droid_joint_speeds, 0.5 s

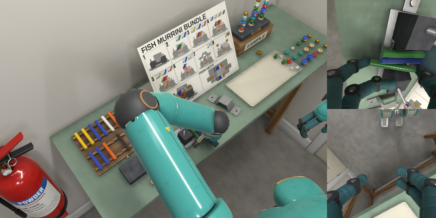R joints 87 64 -60 124 99 -95 -11, 362 -159 166, 0 0 -100, 0 100 0, 50, tips 0 -34 146, 12 33 147, -12 33 147. L joints 112 55 -121 119 -119 46 138, 465 151 34, 39 -6 -92, 74 61 28, 58, tips 0 69 144, 12 -28 147, -12 15 123. Torso joints 480. Base. Camera -33 358 933, 57 -6 -82, -11 -99 0

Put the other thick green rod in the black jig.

[0.00, 0.00, 0.00, 0.00, 0.00, 0.00, 0.00, 0.60, 0.000, 0.000, 0.000, 0.000, 0.000, 0.000, 0.000, 0.000, 0.000, 0.00, -0.01, 0.00, 0.00, 0.00, 0.02, 0.00, 0.52, 0.000, 0.003, 0.002, 0.000, 0.000, 0.000, 0.000, 0.000, 0.000, 0.000, 0.000, 0.000, 0.000]
